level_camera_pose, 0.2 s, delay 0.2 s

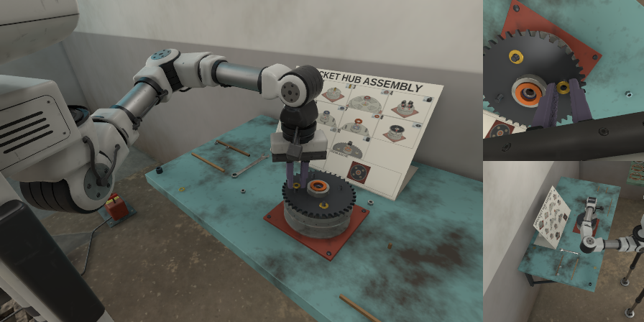R 94 384 480, 0 100 0, -100 0 3, 17. Base. Camera 500, -5 55 83, 100 9 0
R524596370500600500400500503017 B500500500

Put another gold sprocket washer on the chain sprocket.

R523597370500600500400500503000
